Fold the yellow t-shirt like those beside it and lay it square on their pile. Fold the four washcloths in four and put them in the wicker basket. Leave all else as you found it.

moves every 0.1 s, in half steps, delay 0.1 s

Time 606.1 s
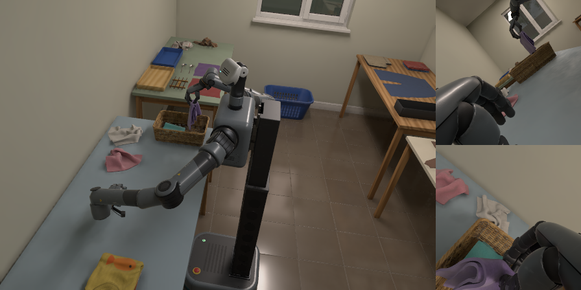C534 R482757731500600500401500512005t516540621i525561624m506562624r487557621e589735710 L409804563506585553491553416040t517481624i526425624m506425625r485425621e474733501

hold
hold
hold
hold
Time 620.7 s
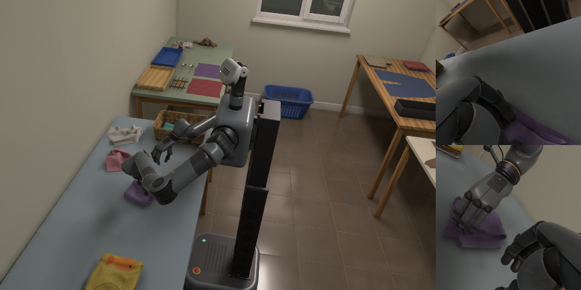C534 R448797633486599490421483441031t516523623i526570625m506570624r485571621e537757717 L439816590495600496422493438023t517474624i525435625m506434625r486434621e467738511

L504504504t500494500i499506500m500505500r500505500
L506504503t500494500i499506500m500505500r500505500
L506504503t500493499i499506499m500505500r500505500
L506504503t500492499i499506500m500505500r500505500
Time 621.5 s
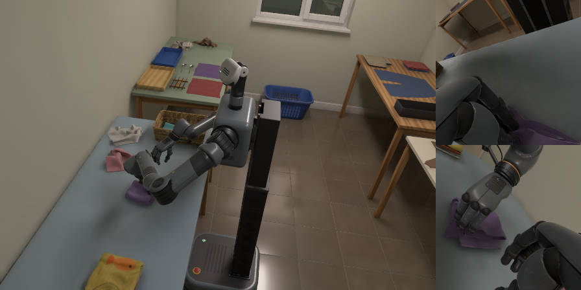C534 R448797633486599490421483441031t516523623i526570625m506570624r485571621e537757717 L441816592494600496422493438005t516468624i524448625m506445625r487446621e467739511

L501504501m500505500r500506500
Lm500506499
Lt502485496i499506498m500503498
Lt503474491i499513494m500505496
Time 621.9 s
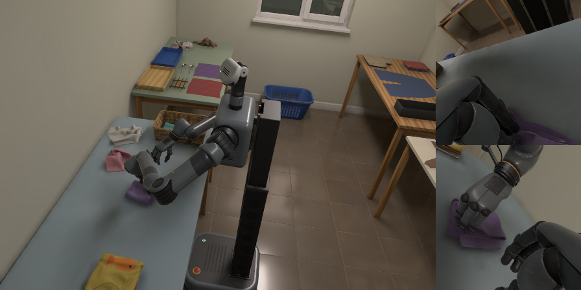C534 R448797633486599490421483441031t516523623i526570625m506570624r485571621e537757717 L441816592494600496422493438003t516470624i524450625m506450625r487452621e467739512

Lt504466486i499518491m500507495
hold
hold
L500496497500498500500
L500488494501494499500
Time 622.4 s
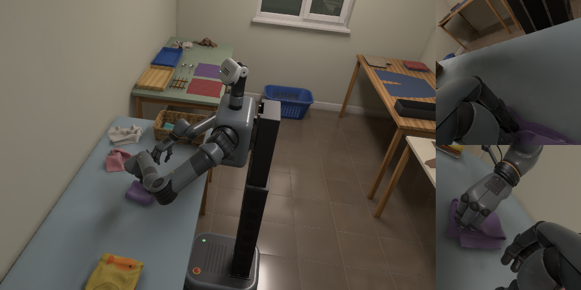C534 R448797633486599490421483441031t516523623i526570625m506570624r485571621e537757717 L441816592494600496422493437000t516466624i524449625m506450624r487453621e467739511

L497480492500492497500m500508496
L497474492501490496500i498520491
L497472492503488497500
L497472492501488499500
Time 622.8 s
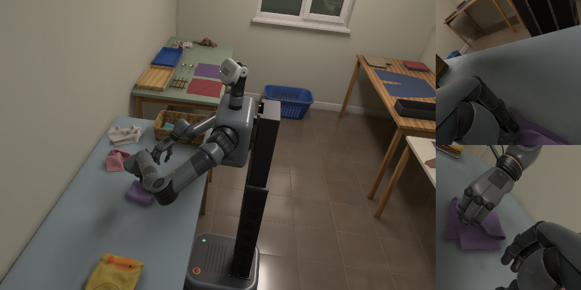C534 R448797633486599490421483441031t516523623i526570625m506570624r485571621e537757717 L441812590497600496426495432000t516466624i524449625m506450624r487453621e469736508

L497476492501490499500t504468486m500508496
L497480494501492499500
L500490497
hold
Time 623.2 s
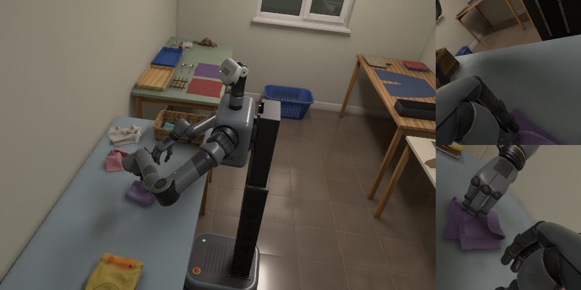C534 R448797633486599490421483441031t516523623i526570625m506570624r485571621e537757717 L440807589498600497431496427000t516466624i524450625m506451624r487453621e470734505

hold
hold
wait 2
Rt500502500i500499500r500498500 L497492494500494500500
Rt501507499i500496499m500499500 L495484490501488499500
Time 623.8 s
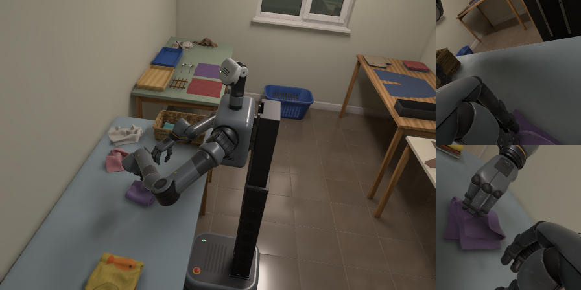C534 R448797633486599490421483441031t516523623i526570625m506570624r485571621e537757717 L440806589498600497432496426000t516466624i524450625m506451624r487453621e470734505

R500500497501498499500t500502500i500499500m500499500 L495480485501484499500
Rt501505499i500497500m500498500 L495480482501480499500
R500498494t500498500i500501500m500499500 L494480480501476499500
R501498493501498499500 L491476478503476500500
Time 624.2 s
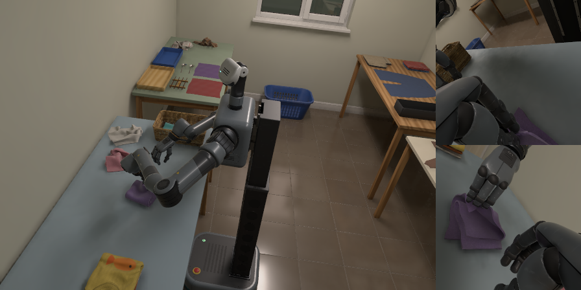C534 R448797633487599490422484440024t517528623i525567624m506569624r485569621e536757717 L439802585499600498444498417000t516466624i524450625m506451624r487453621e474730500

R501500490i500501500 L491476475503474500500
R503500489501498499500 L491476475501472499500
R501500487501498499500 L489480476501470499500
R501500484501496499500 L489482473501468499500
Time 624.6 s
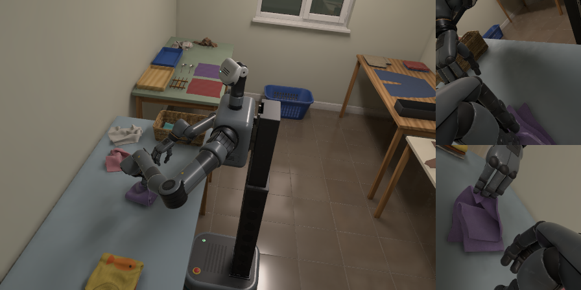C534 R448797630488599491422485439027t517525623i525569624m506569624r485569621e534758716 L437797580500600499462499407000t515466624i524450625m506451624r487453621e479725494

R501500482503496497500 L486484471501466499500e528464474
R501502476504494496500 L486486471501466499500
R499504469504494496500 L486486471500464500500
R499506463503494497500 L486486471500464500500
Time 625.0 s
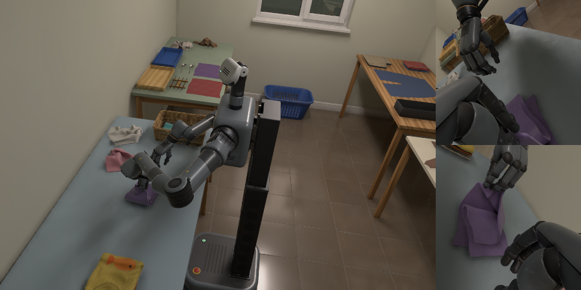C534 R449798625491599493425489435027t517525623i525568624m506569624r485569621e528760714 L434794574500600500487500401000t515466624i524450625m506451624r487453621e485718489

R499508460503494497500 L484488471500464500500
R500510459504494496500 L484490471500464500500i498519491
R499510458504494496500 L486494471500464500500
R497510459503494497500 L485494472500464500500t506468486
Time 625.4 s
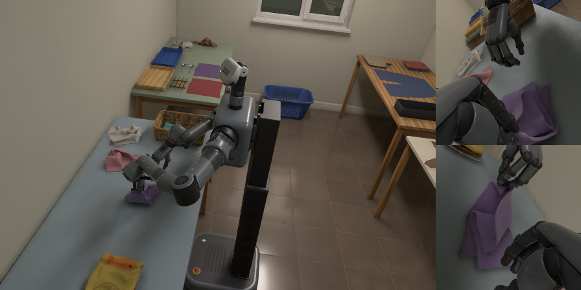C534 R449800616494600496427493432027t517525623i525568624m506569624r485569621e522764708 L431791567500600500514500401000t515466624i524450625m506451624r487453621e491711485

R498510462503494497500 L487498473500464497500
R498508462503494497500 L487500473501466496500
R498510465503494497500 L488502475503468494500
R498510468501494499500 L487504476504468493500
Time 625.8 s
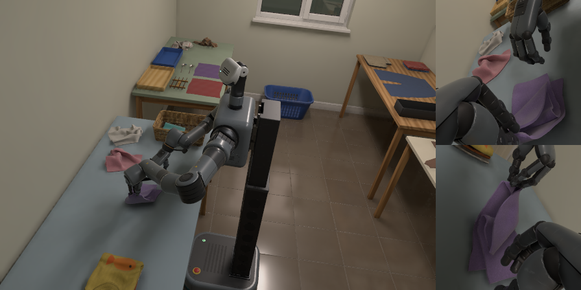C534 R448802608497600498430496428027t517525623i525568624m506569624r485569621e516766702 L428791562503600502539501408000t514466624i524450625m506450624r487453621e495707484

R499512469501494499500 L488506478504468493500
R498512470501496499500 L488508478503470494500
R498510473501496499500 L490508479504474496500
R498510476501496499500 L490508482504476496500
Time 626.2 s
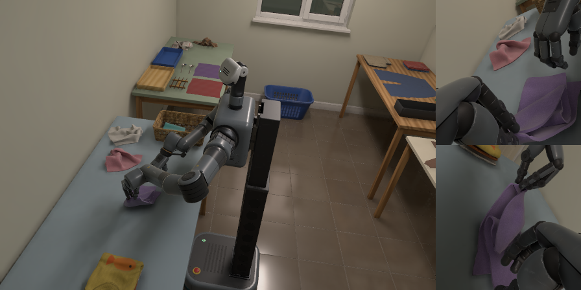C534 R448805602498600499433498426027t517525623i525568624m506569624r485569621e512768697 L425793557507600506558501419000t514466623i524450625m506450624r487453621e497706483

R498510476501496499500 L493508485503478494500
R498510479 L494506486501480496500
R498508482501498499500 L495508487501482496500
R500508486501498499500 L495506490503486497500
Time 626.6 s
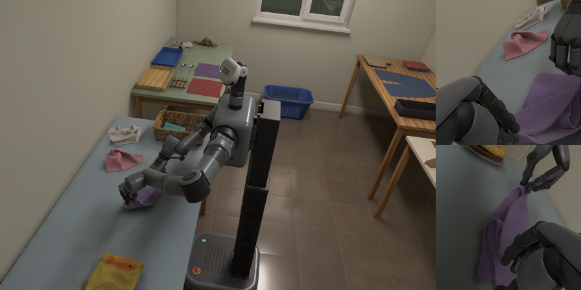C534 R447807597499600500435500424027t517525623i525568624m506569624r485569621e509769693 L424794554509599509570500429000t514466623i524450625m506450624r487453621e498706483

L497504494501492499500m500509496
hold
hold
hold
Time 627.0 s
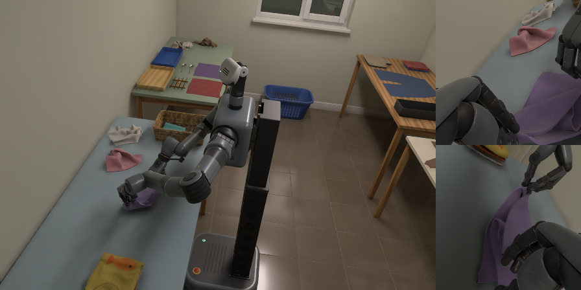C534 R447807596499600500435500424027t517525623i525568624m506569624r485569621e508769692 L424795553510599510573500431000t514466623i524451625m506451624r487453621e498706483

hold
hold
R498508484497496500500
R498516470494492503500
R499524469493490504500
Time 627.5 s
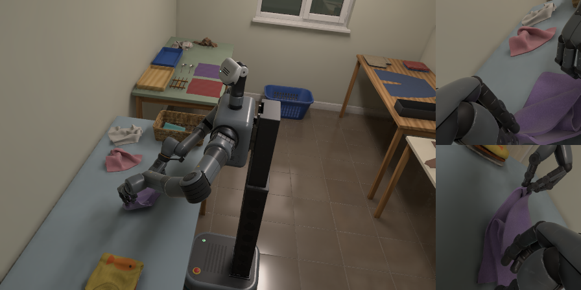C534 R447808594499600499437499423027t517525623i525568624m506569624r485569621e508770691 L424795553510599510573500431000t514466623i524451625m506451624r487453621e498706483

R501532473494490503500
R500536483496494502500
R500534492
R501522496
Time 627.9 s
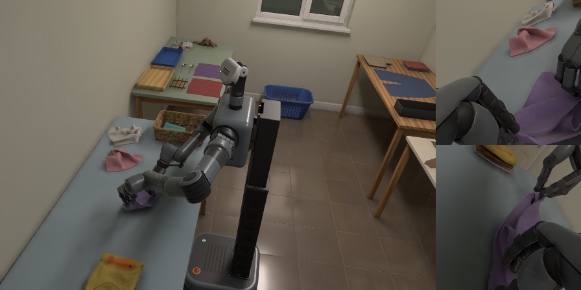C534 R447815589497600496441495419027t517525623i525568624m506569624r485569621e508771688 L424795553510599510573500431000t514466623i524451625m506451624r487453621e498706483

hold
hold
hold
Rm500501501
R500506500
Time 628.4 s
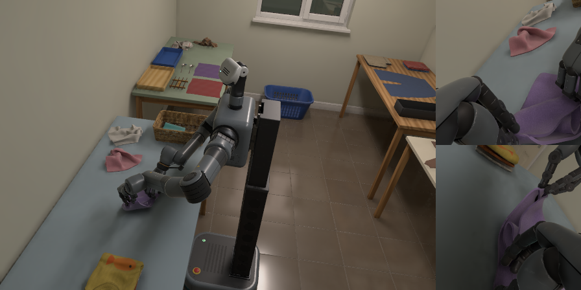C534 R447817589497600495441494419027t517525623i525568624m506568624r485569621e509771688 L424795553510599510573500431000t514466623i524451625m506451624r487453621e498706483

R500508500501500501500
R501508501
R501508501501500499500t500500501
hold
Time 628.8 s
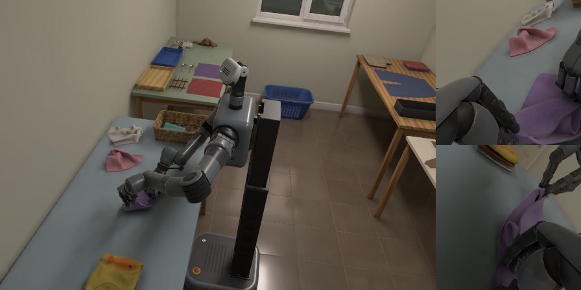C534 R447817589496600496441494419026t517525623i525568624m506568624r485569621e509771688 L424795553510599510573500431000t514466623i524451625m506451624r487453621e498706483

Rt500499501
Rm500502501
hold
hold
R501506501t500499500
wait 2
R500506500t500505500i500496500m500496501r500495500
R499506499
R497508497t500506500i500496500m500495500r500495500
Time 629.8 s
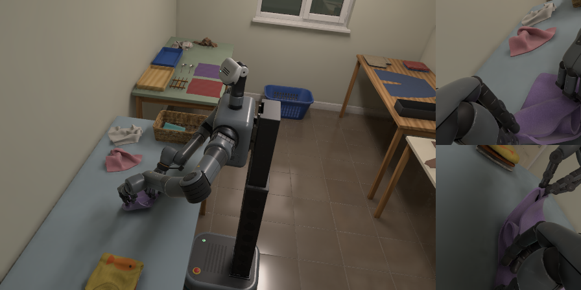C534 R447817588496600496441494419023t517527624i525566624m506566625r486567621e508771688 L424795553510599510573500431000t514466623i524451625m506451624r487453621e498706483

R496508496t500505500i500496500m500494500r500495500
R497506497t500505500i500496500m500495500r500495500
R497506497t500505499i500496500m500495500r500495500 L499500501
R497506497t500506499i500496500m500495500r500495500
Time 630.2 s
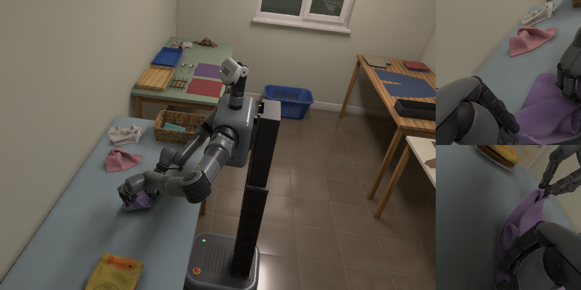C534 R446817587496600496441494419011t517533624i525561624m506560624r486560621e508771686 L424795553510599510573500431000t514466623i524451625m506451624r487453621e498706483

R496506496t500505500i500496500m500495500r500495500
R496506496i500496500m500496500r500495500
R496506496t500505500i500496500m500496500r500495500
Rt501507499i500496500m500496500r500495500
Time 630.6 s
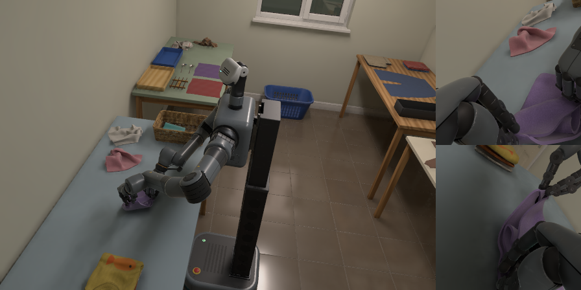C534 R445817586497600496441494419003t516537624i524556624m506555624r487554621e507771685 L424795553510599510573500431000t514466623i524451625m506451624r487453621e498706483

Rt501507499i500496500m500496500r500495500
Rt501506500i500495500m500496501r500496500
Rt500505500i500495500m500496501r500497500
Rm500500501
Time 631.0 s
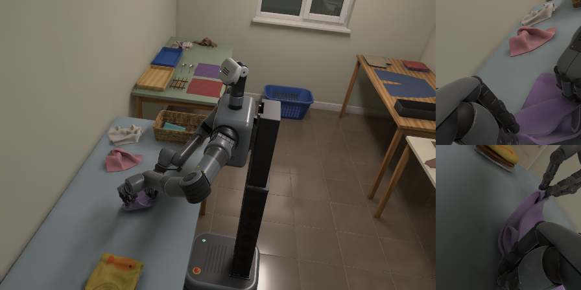C534 R445817586496600496441494419000t516541625i524553625m506551625r487549621e506771685 L424795553510599510573500431000t514466623i524451625m506451624r487453621e498706483

Rt502515495i499491497m500496498
Rt504526489i499485494m500493496
Rt505534484i498481491m500491495
hold
Rt506531485
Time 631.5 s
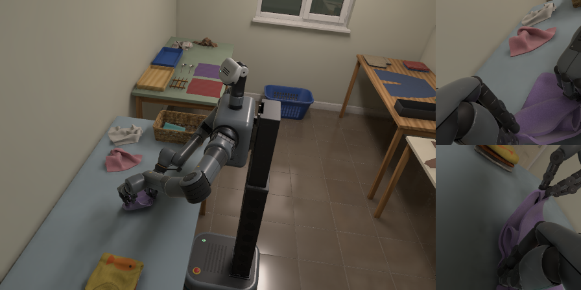C534 R445817586497600496441495419000t515545624i524551625m506550624r487548621e507771685 L424795553510599510573500431000t514466623i524451625m506451624r487453621e498706483

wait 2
R500502503501502499500 L499498499500498500500
R499494504501506499500 L499496499500496500500
R499484504500512500500 L497492497501494499500
R497476503500514500500 L497490497503494497500
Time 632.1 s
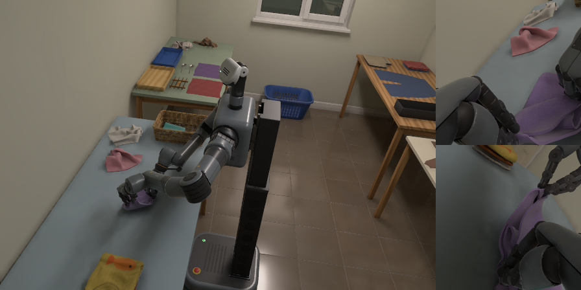C534 R445816586497600496438495422000t515545624i524551625m506550624r487548621e507772685 L423794553510599511574500433000t514466623i524451625m506451624r487453621e499705483

R497472503500514500500 L499488499501494499500
R497470503500514500500 L497490497501492499500
R499474504500514500500 L497490497501492499500
R499478504500512500500 L497492497501494499500
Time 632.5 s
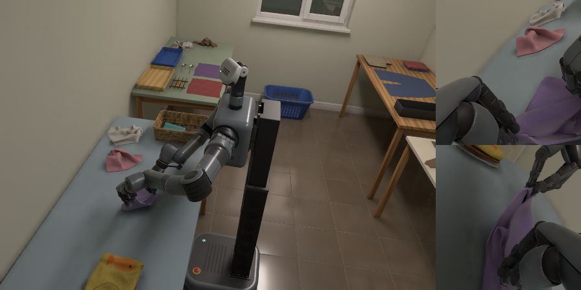C534 R444810587497600496430495429000t515545624i524551625m506550624r487548621e509773684 L423792553511599513578500437000t514466623i524451625m506451624r487453621e499703483

R499486504
R499494501500502500500 L499498501
Rt502497500i500500499m500501500r500504500
Rt501496500i500501500m500502501 L500500500
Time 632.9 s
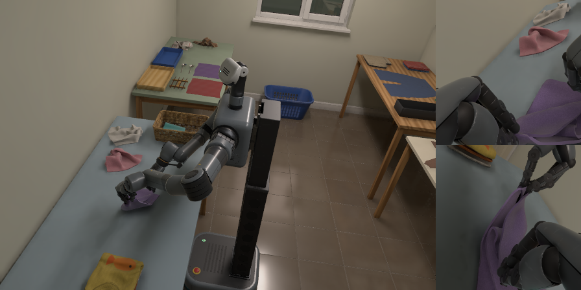C534 R444808588497600496428495431000t516544624i524552625m506550624r487548621e509773683 L422791553511599513579500438000t514466623i524451625m506451624r487453621e499703483

Rt500497499i500501500m500502501
Rt500500499i500499500
Rt500502499i500498499m500501500
Rt500504499i500497499m500499500
hold
R501500499501498501500t500502499i500499500m500501500r500502500
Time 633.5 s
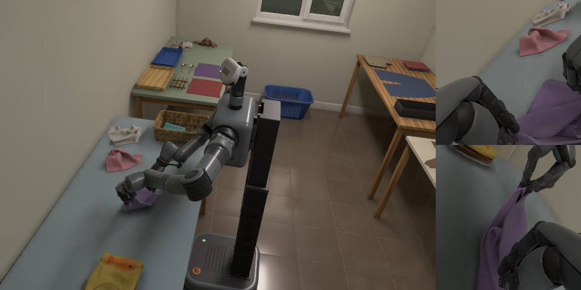C534 R444808588497600496428495431000t516542623i524552625m506551625r487552621e509773683 L422791552511599513579500438000t514466623i524451625m506451624r487453621e499703483

R501500499501494501500t500493500i501509501m500507499r499508500
R501500499503490503500t500483500i501516500m500516500r499516501
R503500497503486506500t501481500i502517500m500513500r499512500
R503502497503482506500i501511499m500512500r499508499
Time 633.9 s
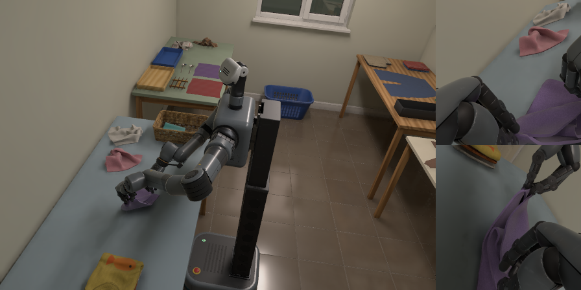C534 R444808587494600498433495426021t516528623i525566625m506565625r486565622e508772684 L422791552511599513579500438000t514466623i524451625m506451624r487453621e499703483

R503502497503480506500t501495500r499506499
R503502497503480506500
R503504494504480507500
R503508494504480507500
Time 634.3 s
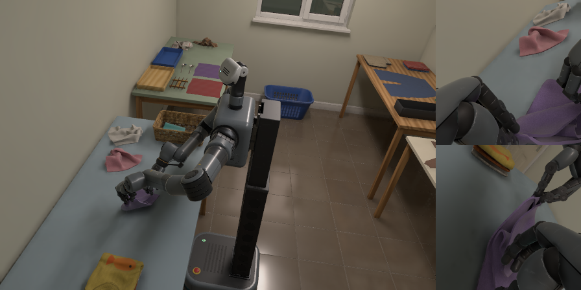C534 R445809586490599500445494417031t517523623i526571625m506571625r485571621e505770686 L422791552511599513579500438000t514466623i524451625m506451624r487453621e499703483

R501508496504478507500
R501508496504478507500
R501510496503480506500
R500512497503482506500
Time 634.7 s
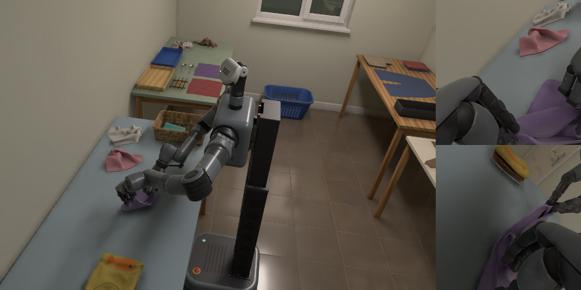C534 R445811585484599501459494409031t517523623i526571625m506571625r485571621e501768688 L422791552511599513579500438000t514466623i524451625m506451624r487453621e499703483

R500514497503486503500
R501522496503492503500
R501530496
R500526497
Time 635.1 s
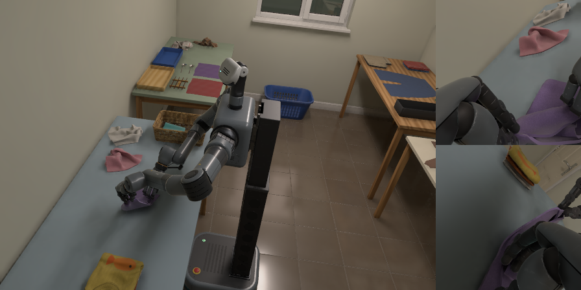C534 R445815585482598502465495406031t517523623i526571625m506571625r485571621e500767687 L422791552511599513579500438000t514466623i524451625m506451624r487453621e499703483

R501514499
hold
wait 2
R500506503
R500510503500498497500m500501501
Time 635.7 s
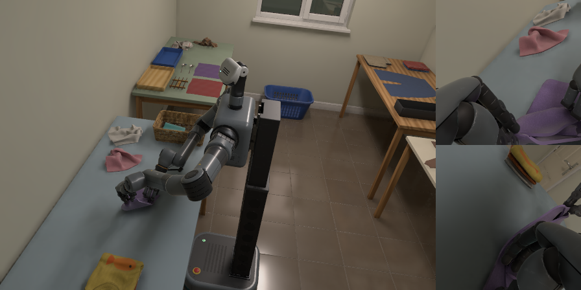C534 R445817584481598501465495406031t517523623i526571625m506570624r485571621e501768687 L422791552511599513579500438000t514466623i524451625m506451624r487453621e499703483

R500510503
R500510503
Rm500502501
R500508503
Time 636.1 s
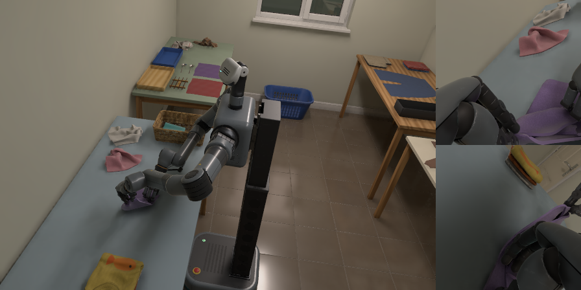C534 R445817584482598501466494406031t517523624i526571625m506570624r485571621e501767687 L423791553511599513579500438000t514466623i524451625m506451624r487453621e499703483

Rm500502502
hold
Rt500500501m500503502
hold
R500508503
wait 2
R503508503503498506500m500504502
R506510503506492520500
R509510503508490524500t500499499
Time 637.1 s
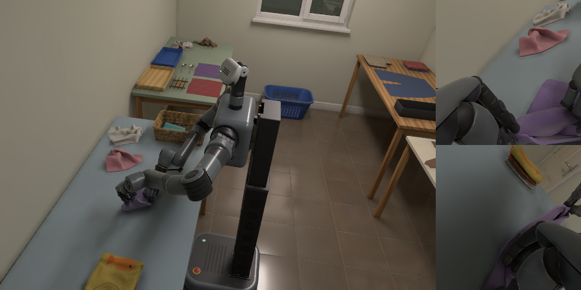C534 R445817584478597501468494406031t517523624i526571625m506570625r485571621e502768688 L422791552511599513579500438000t514466623i524451625m506451624r487453621e499703483

hold
R504510501i500499500
R504510501
hold
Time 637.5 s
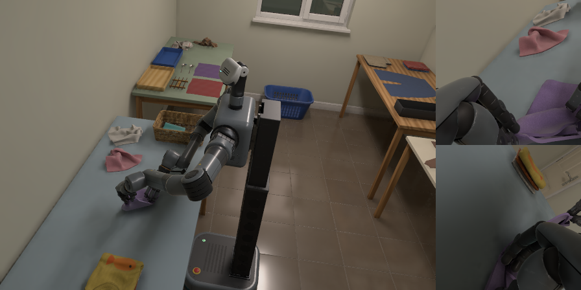C534 R445817585469595502471493404032t517523623i526571625m506571625r485571621e504769688 L422791553511599513579500438000t514466623i524451625m506451624r487453621e499703483

R503508503501500499500
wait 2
R501510501t500499501m500502500
hold
Ri500499500
Ri500499500
hold
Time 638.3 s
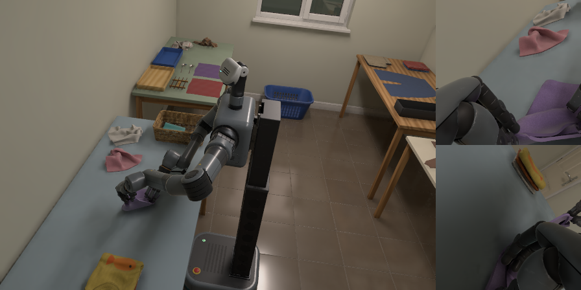C534 R446817584469595502472493404032t516523624i526571625m506571625r485571621e504769688 L422791552511599513579500438000t514466623i524451625m506451624r487453621e499703483

hold
R501508501t500505500i499494500m500496500r500495500
Rm500495500
R501508499t501506500i499494500m500495500r500495500
R499508499t501505499i499493499m500495500r500495500
R499510499t501505499i499493499m500495500r500495500
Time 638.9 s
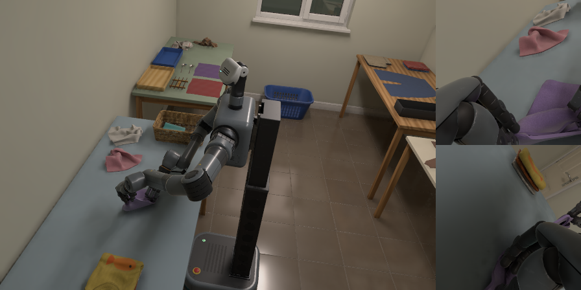C534 R446817584469595502472493404021t516528624i525565625m506566624r486565621e503769687 L422791552511599513579500438000t514466623i524451625m506451624r487453621e499703483

R500508500t500505500i499494500m500495500r500495500
R500508500i499495500m500496500r500495500
Rt501504500i499494499m500495500r500495500
R500510500t501506499i499493499m500495500r500495500
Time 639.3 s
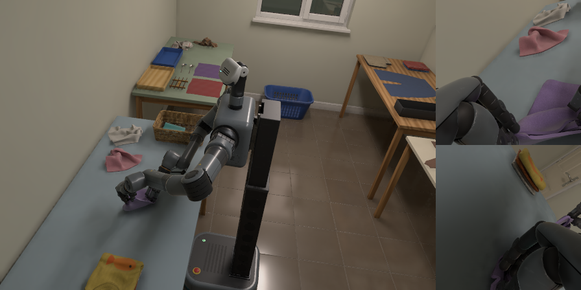C534 R445817583469595502472493404013t516531624i525560625m506561624r486559621e503769687 L422791552511599513579500438000t514466623i524451625m506451625r487453621e499703483

R500510500t501507499i499493499m500495500r500495500
R500508500t501506500i500499500m500495500r500495500
R500508500t501505500m500495500r500495500
R499508499t500505500m500495500r500495500
